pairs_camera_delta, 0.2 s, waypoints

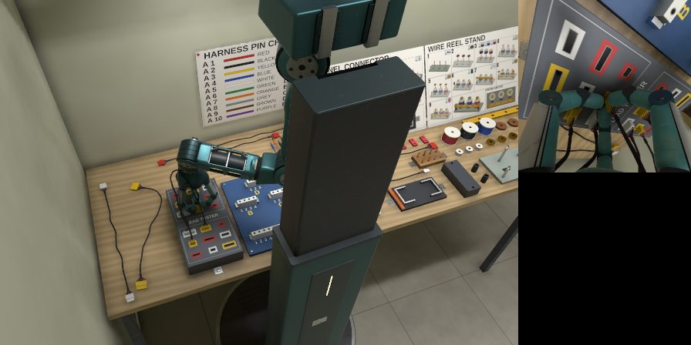R -184 99 1368, 7 80 59, 34 54 -77, 12, tips 0 -11 136, 13 7 138, -15 9 140. Base. Camera 1924, 2 -67 -75

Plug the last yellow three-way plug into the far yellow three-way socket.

position x=+1 y=+1 z=+1 rotation rx=+0.0 ry=+0.2 rz=-0.1 grip=-11 thumb thumb_x=+0 thumb_y=+0 thumb_z=+0 index index_x=-5 index_y=-3 index_z=-3 middle middle_x=+11 middle_y=-6 middle_z=-6 | base forward=+0 left=+0 turn_left=+0.0
